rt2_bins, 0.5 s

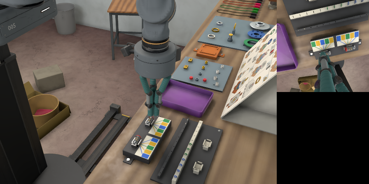R 524 56 863, 0 0 -100, 50 -86 0, 2. Camera 760 -522 1391, -35 72 -60, 90 43 -1

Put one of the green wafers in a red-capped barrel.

0 127 128 123 128 128 128 255
